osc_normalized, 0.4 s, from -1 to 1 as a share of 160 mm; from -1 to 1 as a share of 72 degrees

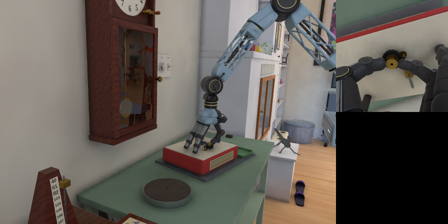R 649 201 849, -1 0 -100, 58 81 -1, 23, tips 0 -24 157, 30 97 176, 0 22 160, -30 104 173. Camera 333 1314 1220, 42 -89 -19, -90 -43 2

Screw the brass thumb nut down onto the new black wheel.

[0.000, 0.002, 0.000, 0.007, -0.001, 0.601, 0.62, 0.000, -0.009, 0.000, 0.000, 0.079, -0.047, 0.000, 0.007, 0.001, 0.000, 0.037, -0.029]
